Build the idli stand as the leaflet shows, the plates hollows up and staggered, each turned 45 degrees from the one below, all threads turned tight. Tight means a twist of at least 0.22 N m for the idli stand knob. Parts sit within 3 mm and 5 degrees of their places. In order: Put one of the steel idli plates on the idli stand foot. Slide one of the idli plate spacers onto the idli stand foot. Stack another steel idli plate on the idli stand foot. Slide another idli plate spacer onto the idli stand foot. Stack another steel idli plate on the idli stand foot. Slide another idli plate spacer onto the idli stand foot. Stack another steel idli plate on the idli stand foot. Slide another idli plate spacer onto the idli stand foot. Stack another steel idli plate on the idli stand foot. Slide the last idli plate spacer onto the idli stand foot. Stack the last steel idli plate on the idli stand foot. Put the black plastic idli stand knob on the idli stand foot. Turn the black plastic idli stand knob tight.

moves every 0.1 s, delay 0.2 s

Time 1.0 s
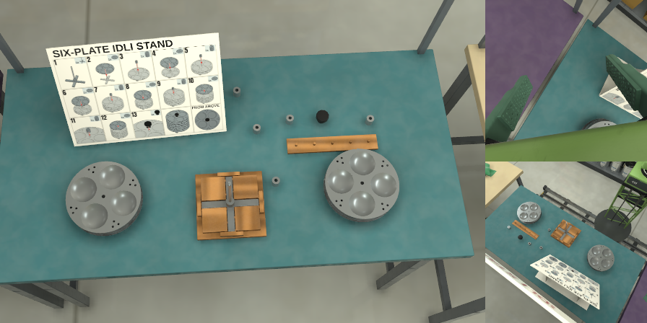C570 R339807380481581556563467570104e375653299

hold
B500501497
B500502490
B500505480
B500507470
B500510461
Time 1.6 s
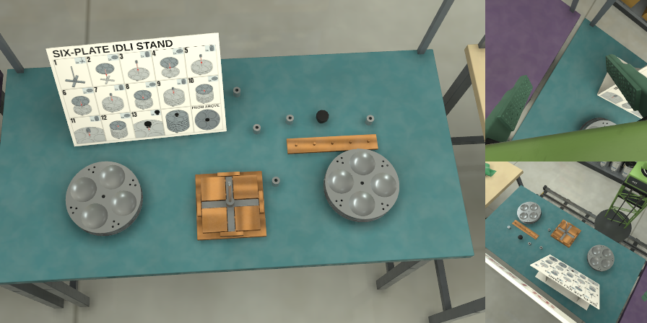C570 R344807383483581556565467568104e378653301

B499512452
B498515444
B498516438
B497518432
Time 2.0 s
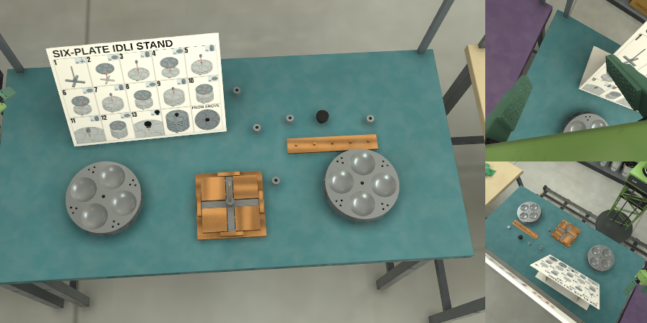C570 R368807393491581558574467558104e390653307

B496519427
B495520423
B493520420
B491520419
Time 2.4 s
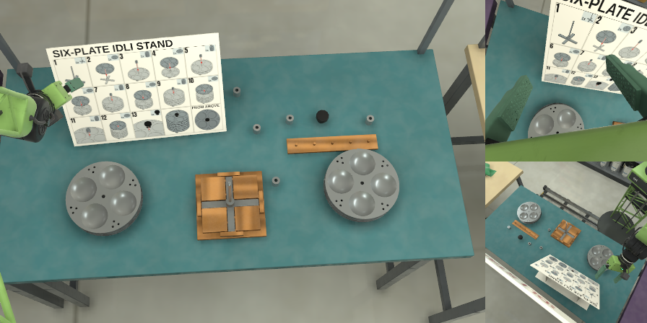C570 R408807400503581559585467541104e411653311

B491520420
B490519422
B488517424
B489515428
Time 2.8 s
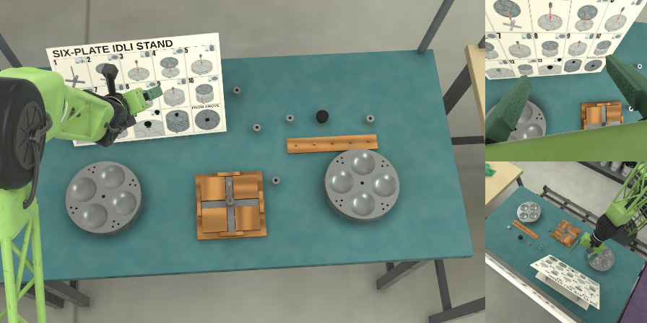C570 R453807395517581556592467519104e434653308

B489514433
B489511439
B490510446
B492508455
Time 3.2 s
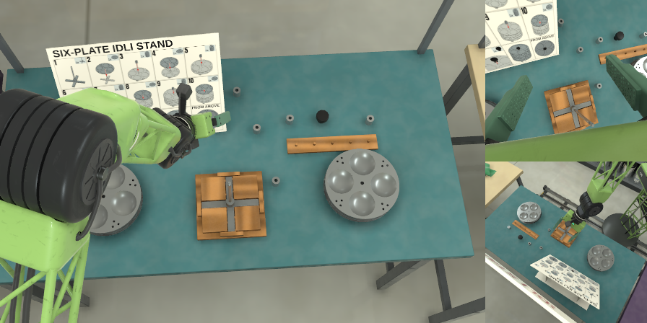C570 R489807381528581551594467500104e453653299

B493505464
B495504473
B497503483
B499501493
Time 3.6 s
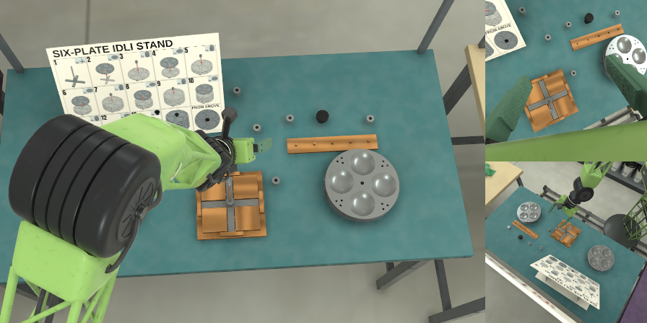C570 R508807369534581548594467489104e463653292

hold
hold
hold
hold
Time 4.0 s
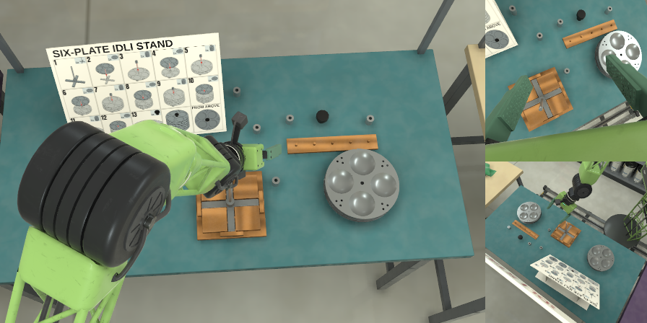C570 R510807368535581547594467488104e464653291

hold
R506501502498497500460
R513503505495493500460
R523507508491487500460
R529509509488483499460
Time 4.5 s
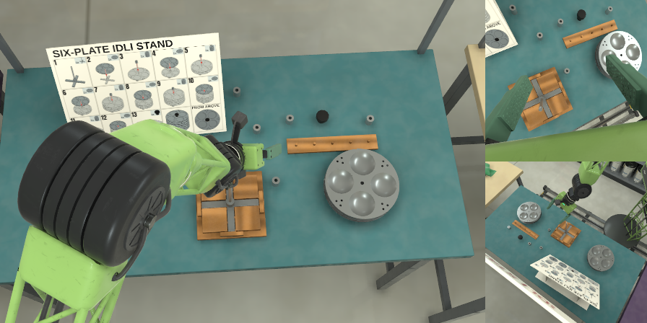C570 R512807368533582547594466491102e466654291

R526507505490486499460
R515504502494491500462
R509502502496493501500
R509503502497493501500
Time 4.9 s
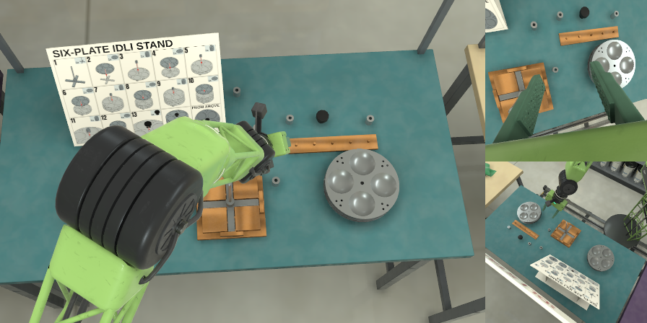C570 R522811371525588540593466516048e474658292

R510503501497493501500
R509503500497493501500
R509503501497494501500
R510504501497494501500
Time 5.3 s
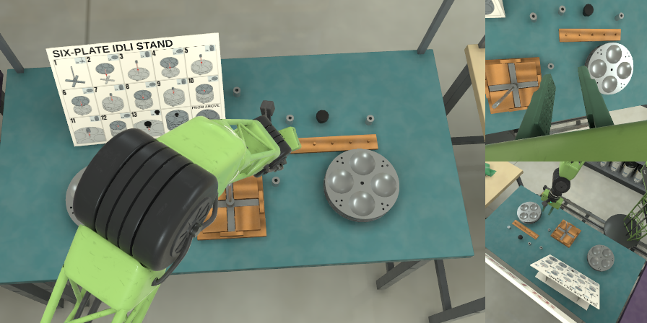C570 R526812371520590538591469527032e478660292

R510503501497493500500
R514504500496491501500
R523509499494485503500
R532514497493480505500
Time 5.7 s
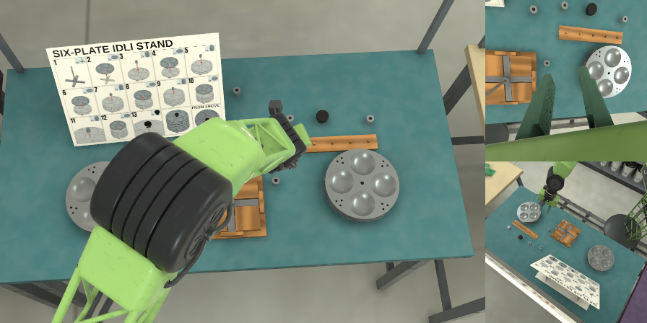C570 R530813372516592535588471538032e482663292

R534515498495479507500
R532514500499480508500
R532514502502481509500
R533514505507482510500
